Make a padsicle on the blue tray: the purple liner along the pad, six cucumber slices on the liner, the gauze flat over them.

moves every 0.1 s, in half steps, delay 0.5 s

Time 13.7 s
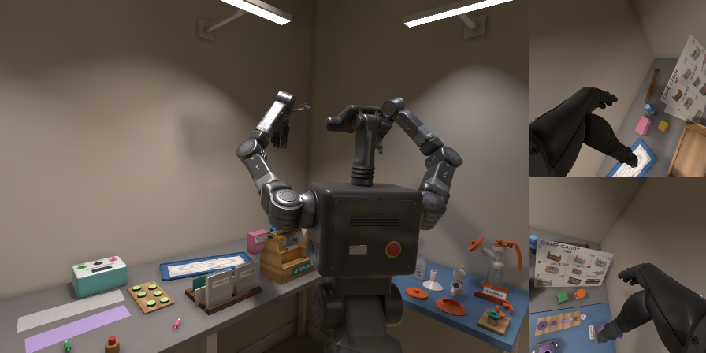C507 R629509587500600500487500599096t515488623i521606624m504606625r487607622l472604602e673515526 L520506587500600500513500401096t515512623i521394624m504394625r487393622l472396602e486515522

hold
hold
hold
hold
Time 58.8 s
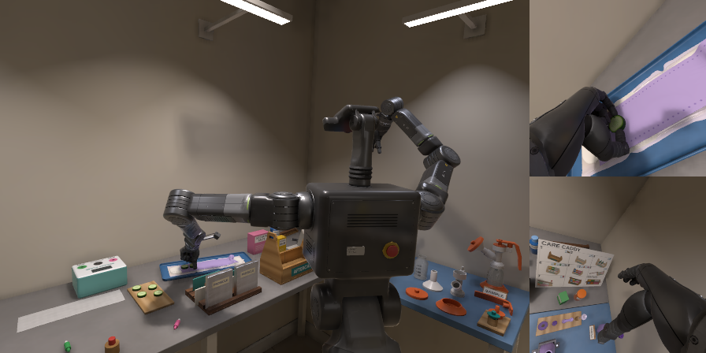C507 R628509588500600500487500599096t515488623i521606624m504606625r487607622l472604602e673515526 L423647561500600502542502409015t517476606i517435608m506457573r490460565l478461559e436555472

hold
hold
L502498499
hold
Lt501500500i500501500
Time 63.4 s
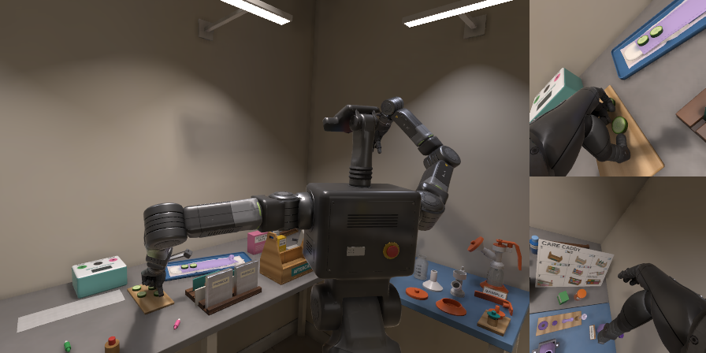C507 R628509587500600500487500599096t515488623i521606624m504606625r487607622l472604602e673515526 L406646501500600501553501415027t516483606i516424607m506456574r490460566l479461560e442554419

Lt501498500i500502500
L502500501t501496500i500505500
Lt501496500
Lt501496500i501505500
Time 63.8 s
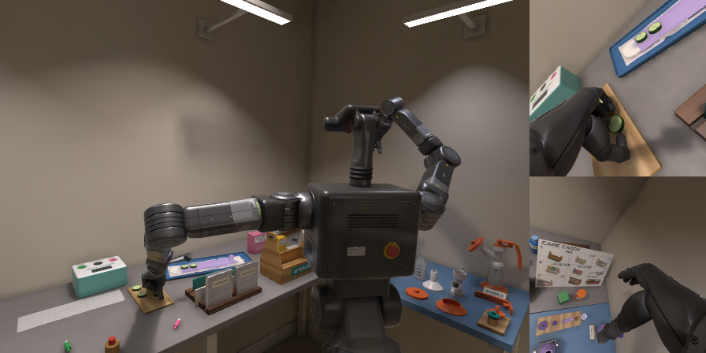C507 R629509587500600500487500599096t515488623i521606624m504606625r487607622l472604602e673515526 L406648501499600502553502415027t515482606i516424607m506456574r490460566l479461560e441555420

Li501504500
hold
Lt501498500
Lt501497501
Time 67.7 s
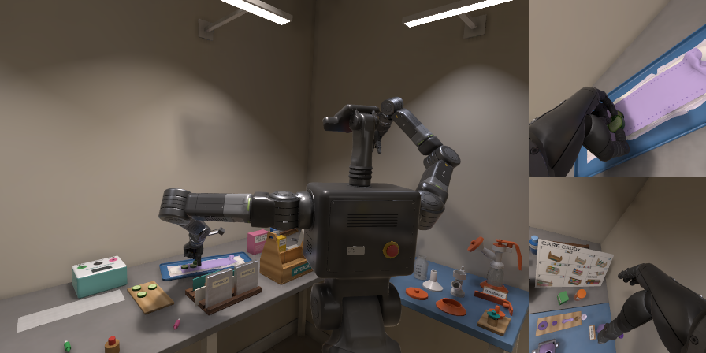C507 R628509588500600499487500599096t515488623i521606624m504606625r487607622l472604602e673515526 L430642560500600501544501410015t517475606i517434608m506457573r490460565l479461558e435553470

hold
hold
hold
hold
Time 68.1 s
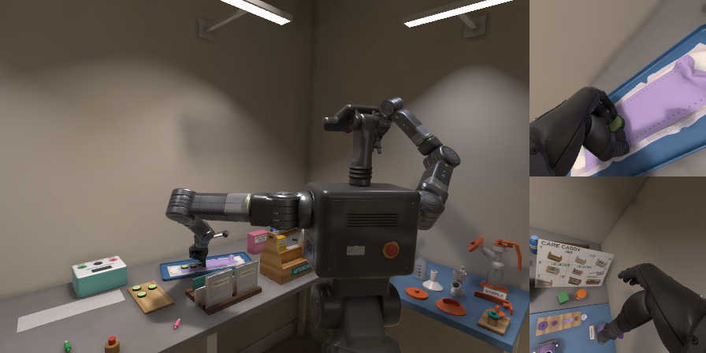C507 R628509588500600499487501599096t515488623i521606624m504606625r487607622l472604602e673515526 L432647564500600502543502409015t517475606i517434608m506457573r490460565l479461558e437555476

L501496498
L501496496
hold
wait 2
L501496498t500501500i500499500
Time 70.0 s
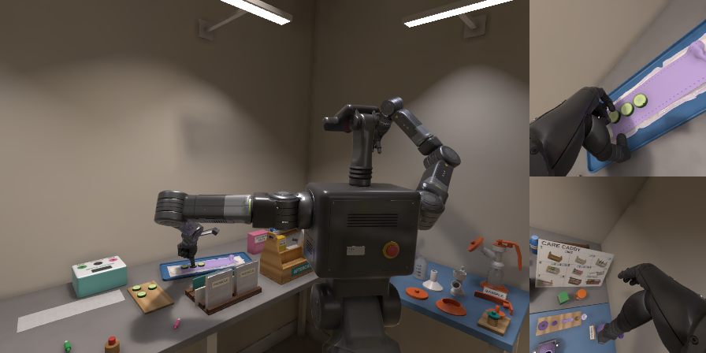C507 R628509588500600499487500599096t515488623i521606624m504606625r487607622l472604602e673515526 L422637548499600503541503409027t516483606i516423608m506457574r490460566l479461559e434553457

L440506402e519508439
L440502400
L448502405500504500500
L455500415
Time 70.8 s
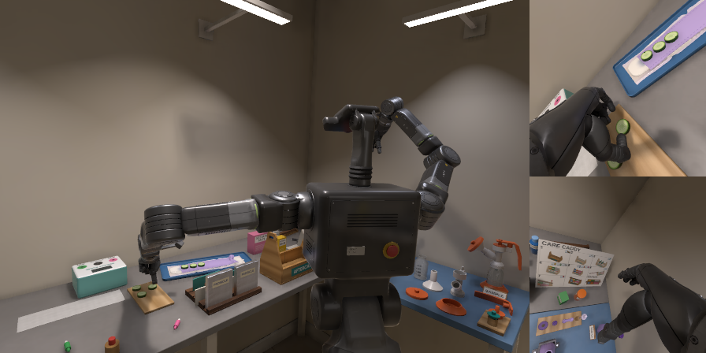C507 R628509587500600500487500599096t515488623i521606624m504606625r487607622l472604602e673515526 L395639507500600502538502408027t516483607i516423608m506457574r490460566l479461559e440557424

L502498501
hold
hold
hold
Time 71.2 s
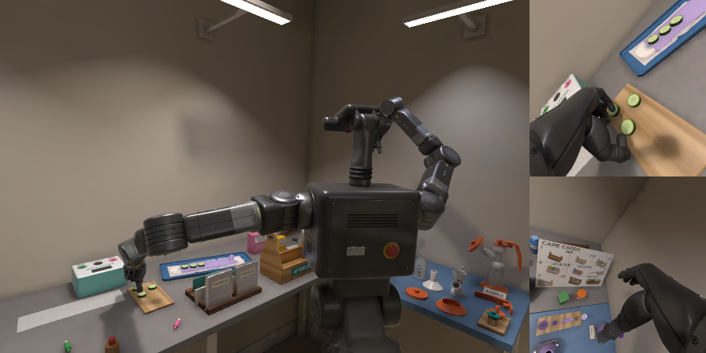C507 R628509587500600500487500599096t515488623i521606624m504606625r487607622l472604602e673515526 L390639497500600502537502407027t516483607i516423608m506457574r490460566l479461559e442559419

hold
L501498502
hold
hold
hold
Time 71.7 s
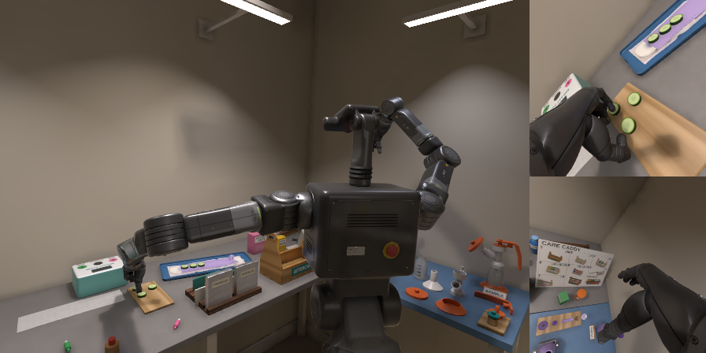C507 R628509587500600500487500599096t515488623i521606624m504606625r487607622l472604602e673515526 L390639497500600502537502407027t516483607i516423608m506457574r490460566l479461559e442560419

L505508504
L509522505
L511530505
L507532504
L506528502
L504524501
L502512501
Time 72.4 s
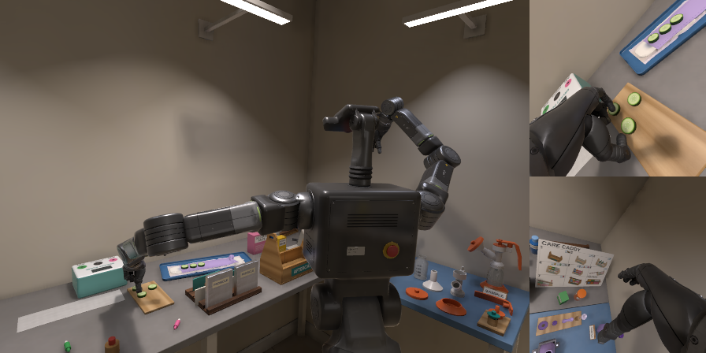C507 R628509587500600500487500599096t515488623i521606624m504606625r487607622l472604602e673515526 L390640498500600502537502407027t516483607i516423608m506457574r490460566l479461559e442560420

hold
hold
hold
L502500501t500498500i500503500
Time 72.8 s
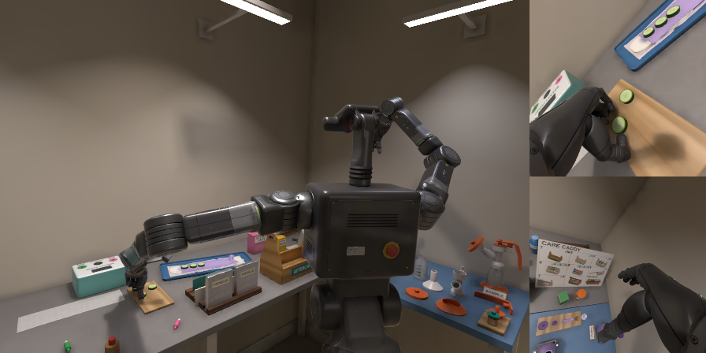C507 R628509587500600500487500599096t515488623i521606624m504606625r487607622l472604602e673515526 L391646498500600502537502407027t516483607i516423608m506457574r490460566l479461559e441561422

Lt500495500i500505500
L502498501i500505500
Li501505500
Lt501498500i501505500
hold
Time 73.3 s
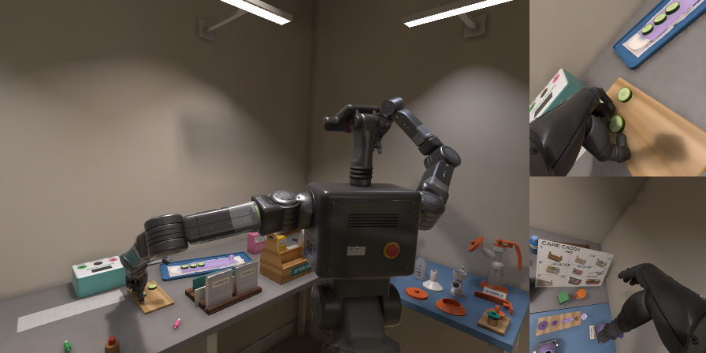C507 R628509587500600500487500599096t515488623i521606624m504606625r487607622l472604602e673515526 L391648498500600502537502407027t516482606i516424608m506457574r490460566l479461559e441562422

Lt500502500
Lt500500499i500502500m500500498r500500498l500500499
Lt500499500m500500497l500500498
Li500502499m500500497r500500497l500500497
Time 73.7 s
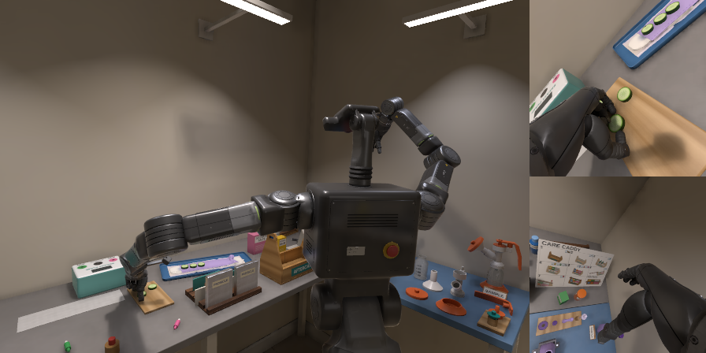C507 R628509587500600500487500599096t515488623i521606624m504606625r487607622l472604602e673515526 L391648498500600502537502407019t516477606i517431608m506457574r490460566l479461559e441562422

Li500502499m500500498r500499498
Lt500499500m500500498r500499498
L502492501i500502500
L502484501t500499500
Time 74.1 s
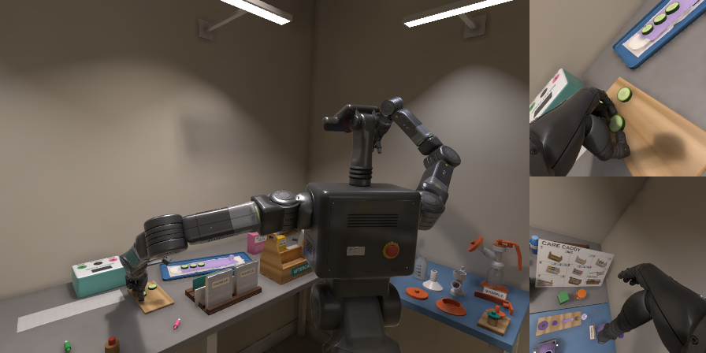C507 R628509587500600500487500599096t515488623i521606624m504606625r487607622l472604602e673515526 L391648498500600502537502407018t517477606i517433608m506457572r490460564l478461558e441562422

L502472501t500498500i500502500
L502466501
L502466501
L502474501m500500501
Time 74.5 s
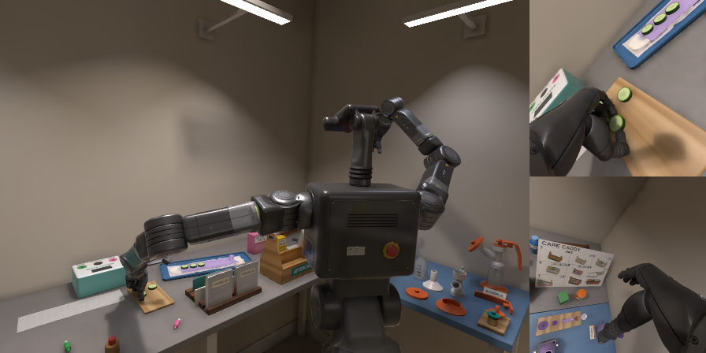C507 R628509587500600500487500599096t515488623i521606624m504606625r487607622l472604602e673515526 L391648498500600502537502407016t517477606i517434607m506456570r490459562l478461556e441562422

L500484500r500500501l501500501
Lm500500502
L502498501r500500502
Ll500500501
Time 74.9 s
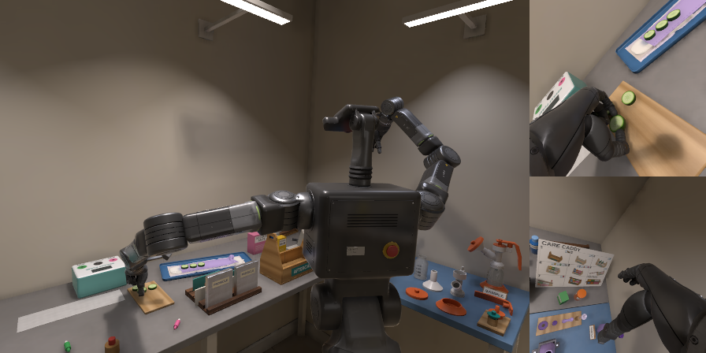C507 R628509587500600500487500599096t515488623i521606624m504606625r487607622l472604602e673515526 L391643498500600502537502407015t517475607i517435608m506457569r490459562l478461556e442560420

Lm500500501
L506496506l500500501
L512496516m500500501
L524492537500502500500r500501501
L536490559
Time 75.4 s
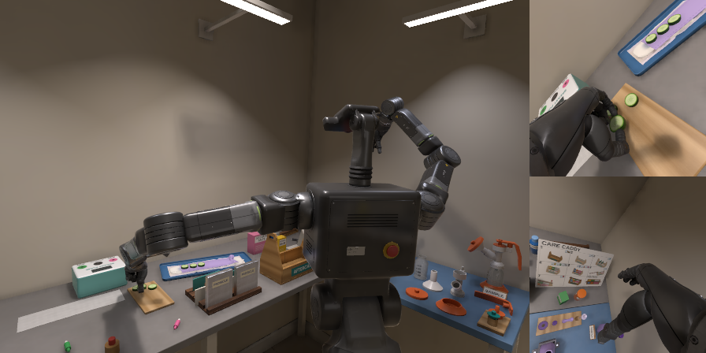C507 R628509587500600500487500599096t515488623i521606624m504606625r487607622l472604602e673515526 L391640498500600502537502407014t517475607i517435608m506457571r490459563l479461557e442559419

L549486580m500500501e481482540
L558488591e482486547
L563488596
L565492597500498500500
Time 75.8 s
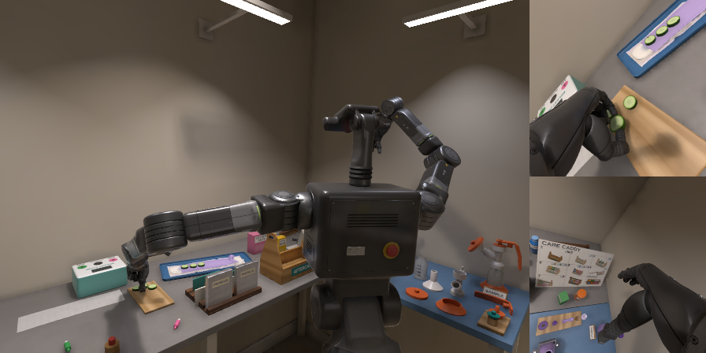C507 R628509587500600500487500599096t515488623i521606624m504606625r487607622l472604602e673515526 L393640500500600502537502407014t517475607i517435608m506457572r490459564l479461558e442558420

L563496595
L563496595500496500500
L564498593500496500500
L566500593500494500500
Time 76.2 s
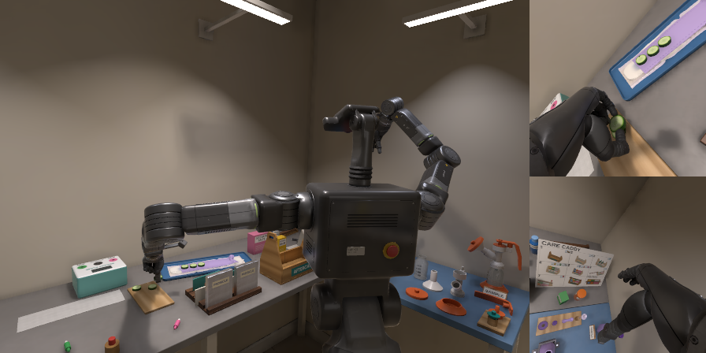C507 R628509587500600500487500599096t515488623i521606624m504606625r487607622l472604602e673515526 L404638518500600502536502407014t517475607i517435608m506457573r490460565l479461558e437554430

L566504591
L566508591500496500500
L567512589502496501500
L568516586502496501500
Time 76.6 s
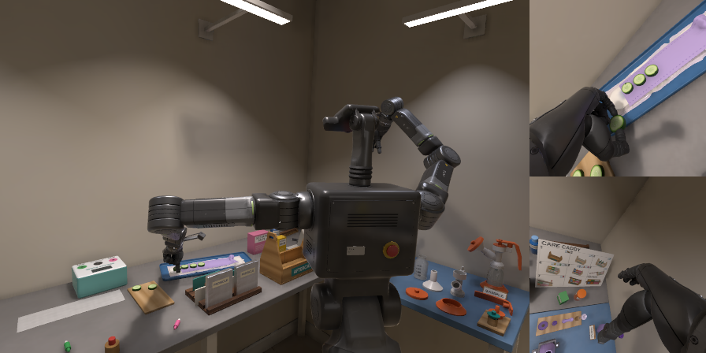C507 R628509588500600500487500599096t515488623i521606624m504606625r487607622l472604602e673515526 L415638535500600502538502407014t517475607i517435608m506457573r490460565l479461558e435553441

L561518573e516506586
L546520556500498500500e517506574
L527520533
L514524515
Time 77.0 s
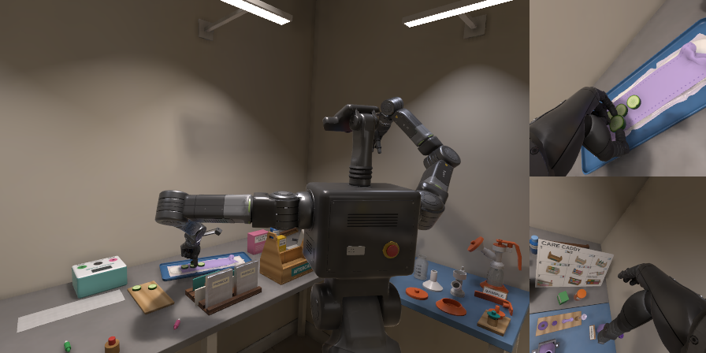C507 R628509588500600500487500599096t515488623i521606624m504606625r487607622l472604602e673515526 L430640556500600501541501409014t517475607i517435608m506457573r490460565l479461558e434553464

L505518504
hold
L502498499
hold
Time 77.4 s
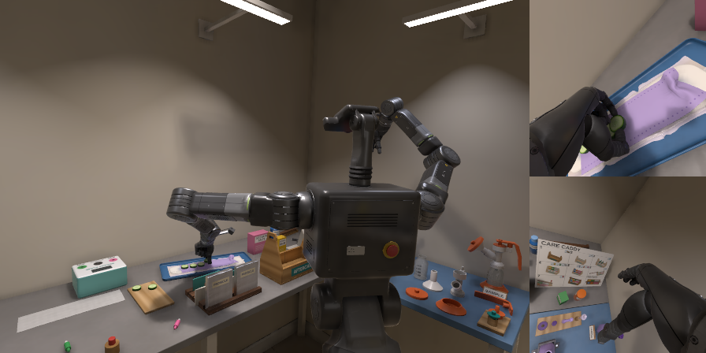C507 R628509588500600499487501599096t515488623i521606624m504606625r487607622l472604602e673515526 L439644568500600501542501409014t517475607i517435608m506457573r490460565l479461558e438555479

hold
hold
hold
L501498496
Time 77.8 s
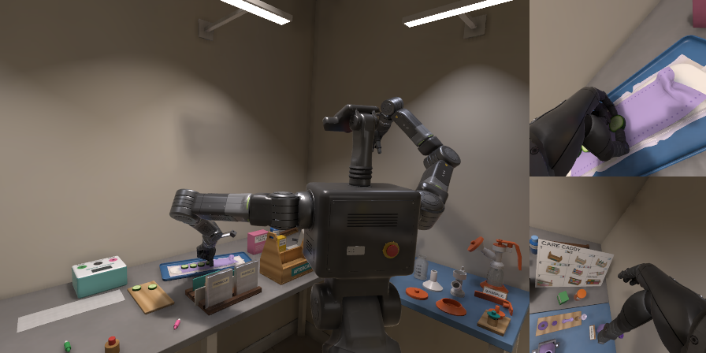C507 R628509588500600500487500599096t515488623i521606624m504606625r487607622l472604602e673515526 L440647569500600502542502409014t517475607i517435608m506457573r490460565l479461558e438556480

L499496496
hold
L501496498
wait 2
Lt500501500i500501500
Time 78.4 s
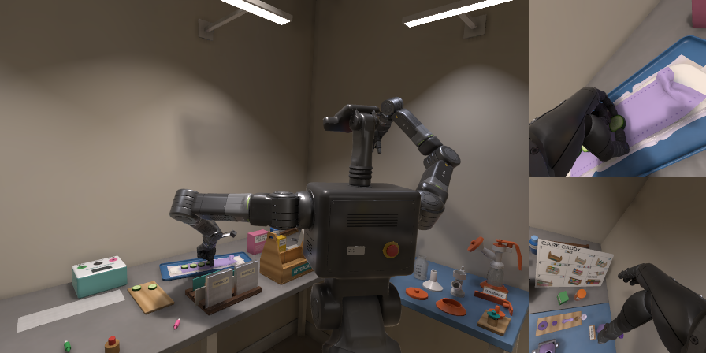C507 R628509588500600499487501599096t515488623i521606624m504606625r487607622l472604602e673515526 L440647569500600502542502409014t517475607i517434608m506457573r490460565l479461558e438556480

L501494498t500504500i500496500r500500501l500500501
L501486496t500506500i499491500m500500501
L498476493t499506500i499490500
L483466480496502499500
L464464462490504497500
L447468440487504494500
L437474424487504494500
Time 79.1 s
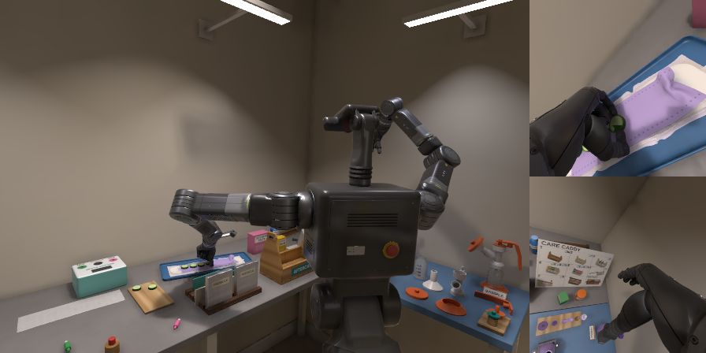C507 R628509588500600499487501599096t515488623i521606624m504606625r487607622l472604602e673515526 L440646568500600502542501409020t517479607i517430608m506457573r491460566l479461559e438556479

L438476414491500495500
L442474409494496498500
L448472409498492499500
L447474406498490499500
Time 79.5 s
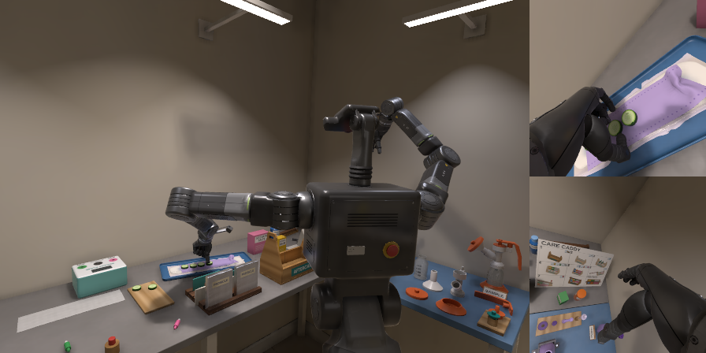C507 R628509588500600499487501599096t515488623i521606624m504606625r487607622l472604602e673515526 L435641563501600498541497409027t516483607i516424608m506457574r490460566l479461559e436554475

L444482408500490500500
L440492409502492501500
L436504414505492504500e516516426
L435512418508492507500
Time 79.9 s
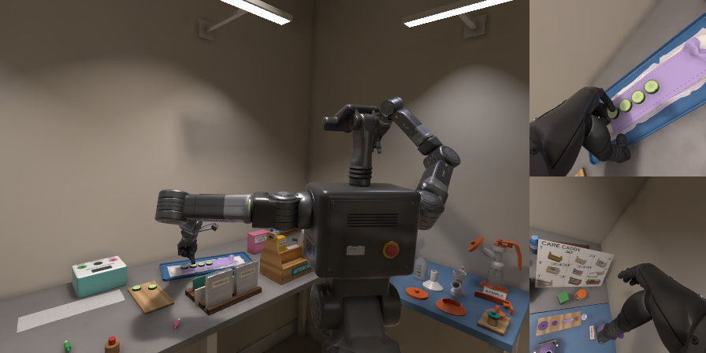C507 R628509588500600499487501599096t515488623i521606624m504606625r487607622l472604602e673515526 L423636546504600492541491409027t516483607i516424608m506457574r490460566l479461559e434552459

L437520426510492507500
L444522437511494505500
L459516456507496504500
L475512472503496503500
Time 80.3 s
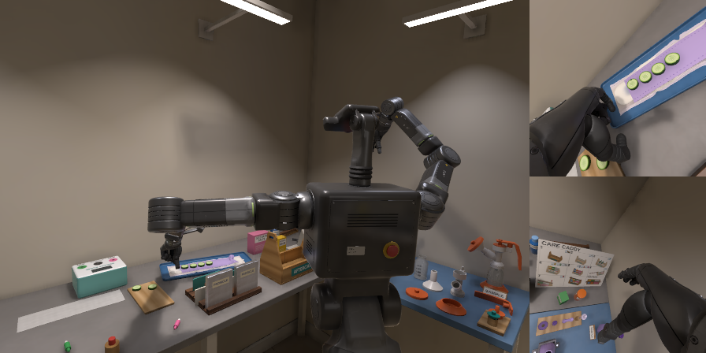C507 R628509587500600500487500599096t515488623i521606624m504606625r487607622l472604602e673515526 L409634526504600494548493412027t516483607i516424608m506457574r490460566l479461559e436554437

L489504488501498502500
hold
hold
hold
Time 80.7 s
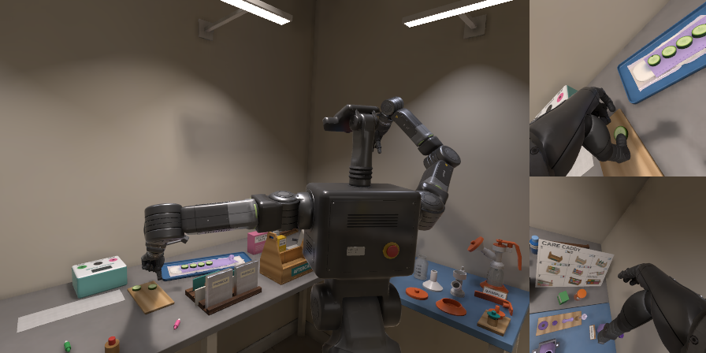C507 R628509587500600500487500599096t515488623i521606624m504606625r487607622l472604602e673515526 L398638514501600501551500414027t516483607i516424608m506457574r490460566l479461559e438556429

hold
hold
L503498503
L503498505
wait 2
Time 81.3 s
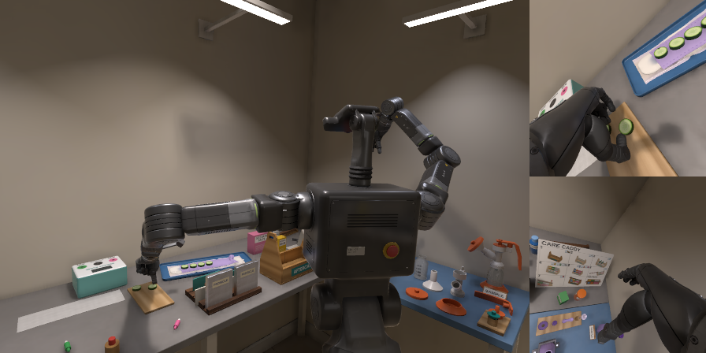C507 R628509587500600500487500599096t515488623i521606624m504606625r487607622l472604602e673515526 L396639512499600501552502415027t516483607i516424608m506457574r490460566l479461559e438556427

hold
L502510501
L502522501
L502532499
L502532501e489490528
L502528501e492488527
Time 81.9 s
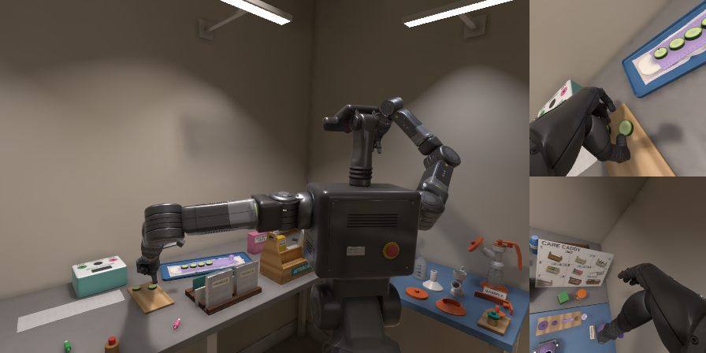C507 R628509587500600500487500599096t515488623i521606624m504606625r487607622l472604602e673515526 L396639512499600501552502415027t516483607i516424608m506457574r490460566l479461559e438556428

L502522501e493492523
L502512499
hold
hold
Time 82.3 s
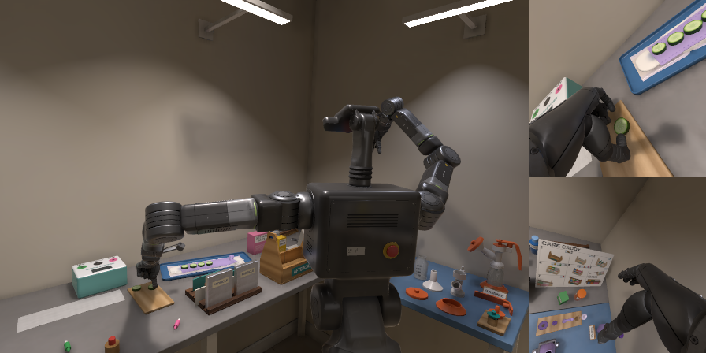C507 R628509587500600500487500599096t515488623i521606624m504606625r487607622l472604602e673515526 L396644512499600501552502415027t516483607i516424608m506457574r490460566l479461559e437555430

hold
L500500500t501497500i500503500
Lt501495500i500505500
L500498500
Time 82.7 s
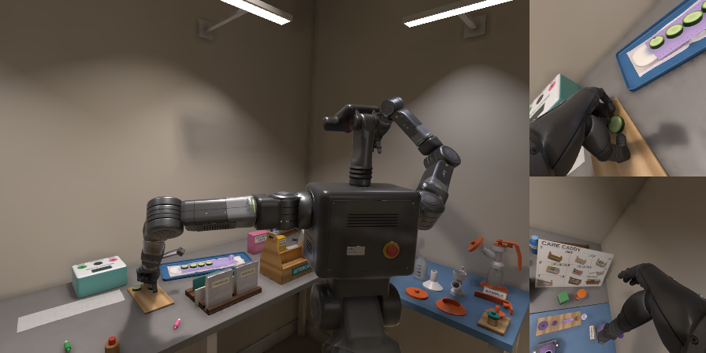C507 R628509587500600500487500599096t515488623i521606624m504606625r487607622l472604602e673515526 L396648512499600502553502415027t515482607i516424608m506457574r490460566l479461559e436554434

Li501505500
Li501505500
hold
Lt500501500
Lt500500499i500502499m500500498r500500498l500500499
Li500502499m500500497l500500498
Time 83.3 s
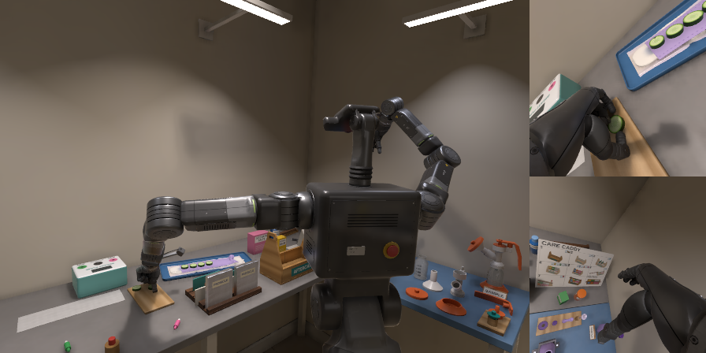C507 R628509587500600500487500599096t515488623i521606624m504606625r487607622l472604602e673515526 L396648512499600502552502415021t516478606i517428608m506457574r490460566l479461559e436554435

Lt500499500m500500497r500500497l500500497
Lm500500497
Lt500499500i500501500r499499498
L502490501t500499500i500502500
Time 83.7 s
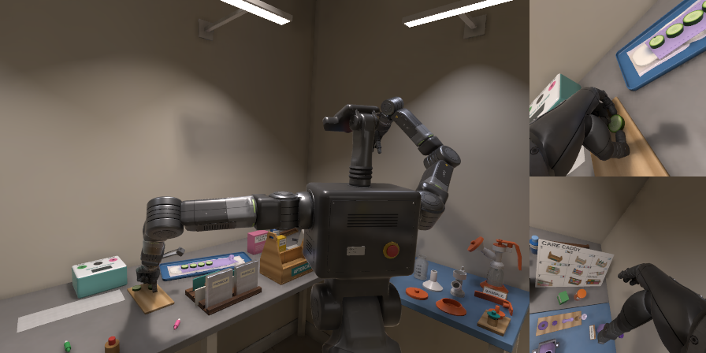C507 R628509587500600500487500599096t515488623i521606624m504606625r487607622l472604602e673515526 L396648512499600501552502415018t516477606i517432608m506457574r490460566l479461559e436554434

L502484501
L502474501t500499500
L502466499t500498500i500502500
L502466499
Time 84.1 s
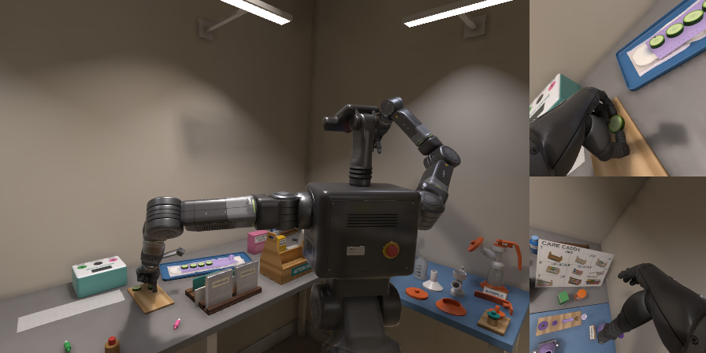C507 R628509587500600500487500599096t515488623i521606624m504606625r487607622l472604602e673515526 L396648512499600501552502415017t516477606i517434607m507457570r490460562l478461556e436554434

L502472501
L502484501
Lm500500501r500500501
Ll501500501
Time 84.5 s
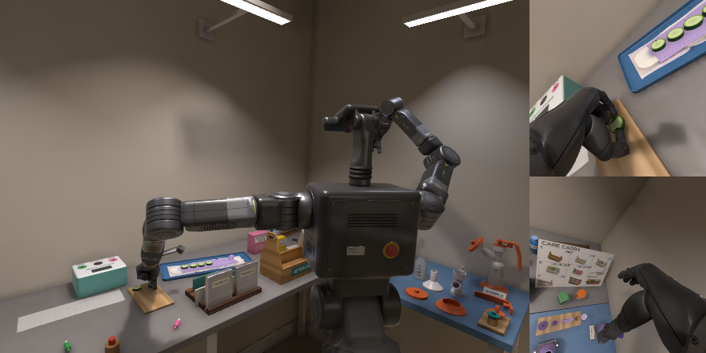C507 R628509587500600500487500599096t515488623i521606624m504606625r487607622l472604602e673515526 L395645512499600501553502415016t516476606i517434607m507457569r490459562l478461556e437554433

Lm500500502
Lr500500501
L506496506m500500502r500500501l500500501
L512496514r500500501
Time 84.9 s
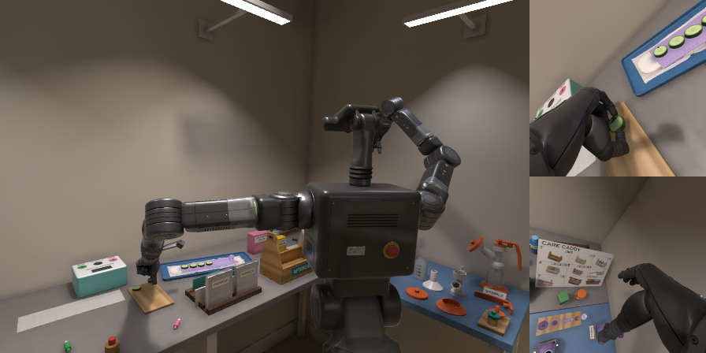C507 R628509587500600500487500599096t515488623i521606624m504606625r487607622l472604602e673515526 L395640512499600501552502415014t516475607i517435608m506457570r490459563l479461557e438553430

L526494531r500500501l500500501
L539494550500502500500
L552492568r500500501
L562492579
L569492582500502500500m500500501
L573492583500504500500
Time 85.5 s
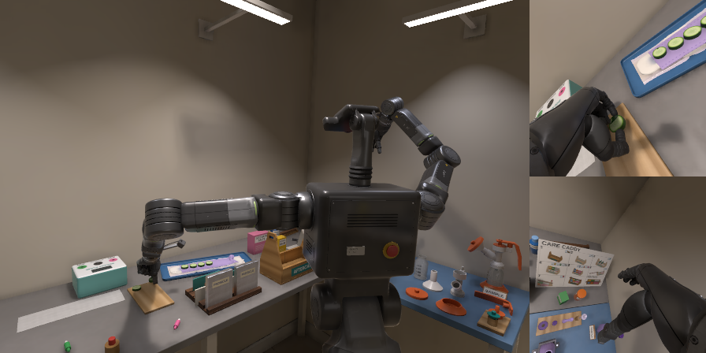C507 R628509587500600500487500599096t515488623i521606624m504606625r487607622l472604602e673515526 L396640513499600502552502415014t516475607i517435608m507457572r490459564l479461558e437553430

L574494581500504500500
L574494579498506499500
L575496577498506499500
L575496577500506500500
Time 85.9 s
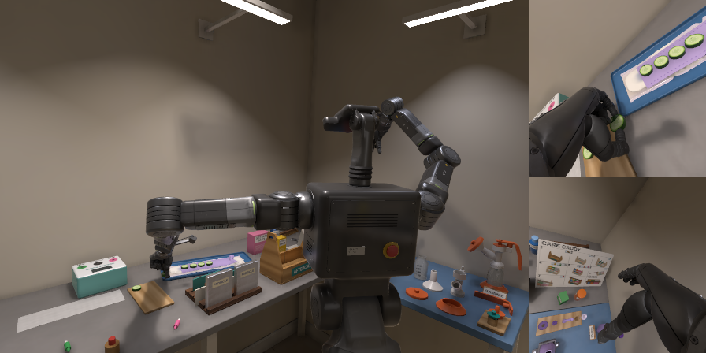C507 R628509587500600500487500599096t515488623i521606624m504606625r487607622l472604602e673515526 L407639527499600502552502414014t516475607i517435608m507457572r490459565l478461558e435553440

L575500577500506500500e503498585
L575504577500506500500e509494588
L570510578502506501500e514498590
L567516575502504501500e519510587
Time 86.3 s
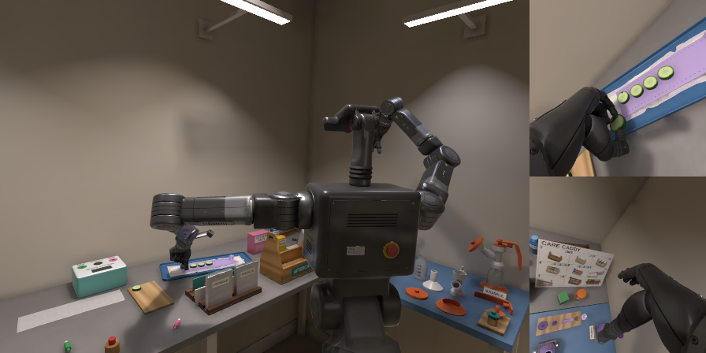C507 R628509588500600500487500599096t515488623i521606624m504606625r487607622l472604602e673515526 L420638542500600501549501413014t516475607i517435608m507457573r490459565l478461558e434553450

L555520565502504501500
L542522548
L525522527
L513522512
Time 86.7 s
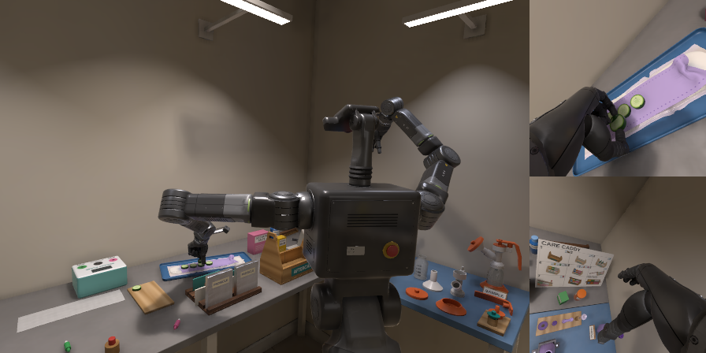C507 R628509588500600500487500599096t515488623i521606624m504606625r487607622l472604602e673515526 L437639559500600501545501411014t516475607i517435608m507457573r490459565l478461558e436553471

L506516502
L501508498
hold
hold
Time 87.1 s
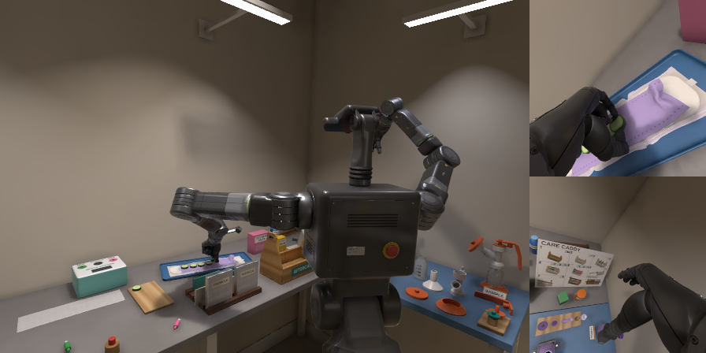C507 R628509588500600499487501599096t515488623i521606624m504606625r487607622l472604602e673515526 L447644572500600501543501410014t516475607i517435608m507457573r490459565l478461558e439556484

hold
hold
hold
L500496494
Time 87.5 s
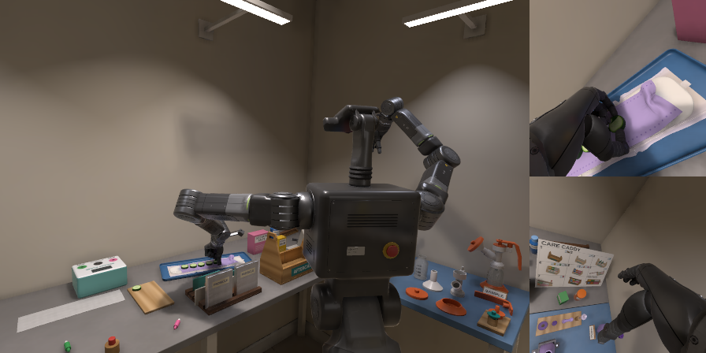C507 R628509588500600500487500599096t515488623i521606624m504606625r487607622l472604602e673515526 L448647573500600502543502410014t516475607i517435608m507457573r490459565l478461558e440557485

hold
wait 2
Li500501500
L501494498t501502500i500498500l501500501
L499484498t500505500i499493500m500500501r500500501
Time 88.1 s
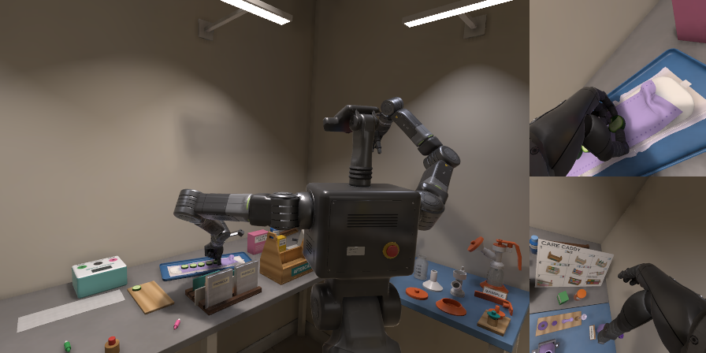C507 R628509588500600499487501599096t515488623i521606624m504606625r487607622l472604602e673515526 L448647572500600502543502410014t516475607i517435608m507457573r490459565l478461558e440557484

L494472492t499507500i499490499l500500501
L477464474500494500500
L458460454500488500500t500503500
L437464433500482500500
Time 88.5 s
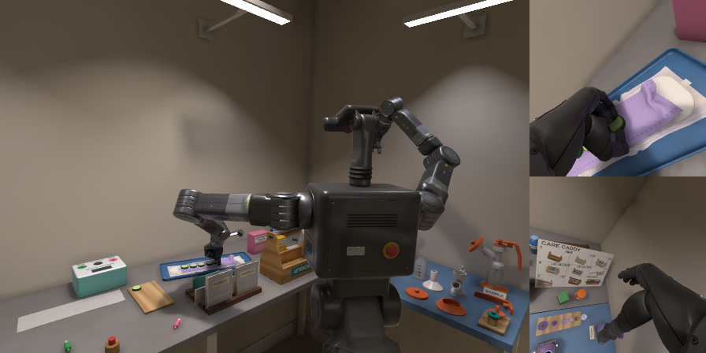C507 R628509588500600499487501599096t515488623i521606624m504606625r487607622l472604602e673515526 L448647572500600502543502410015t517476607i517434608m507457573r490459565l479461558e440557484

L425470423500480500500
L421480415498478499500
L421484415498476499500
L421490411499472498500
